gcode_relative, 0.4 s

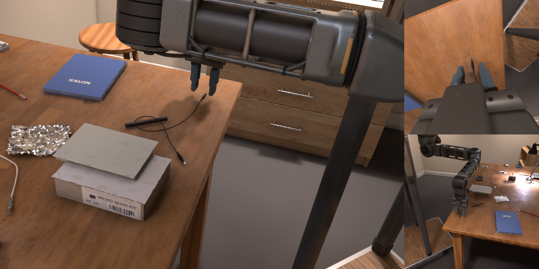R 299 -556 32, 0 0 -100, -64 77 0, 37. Camera 814 230 553, -45 -68 -58, -86 50 9

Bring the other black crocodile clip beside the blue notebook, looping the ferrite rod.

G91 G1 X0.3 Y3.3 Z-16.1 A0.0 B0.0 C-0.5 S0.0
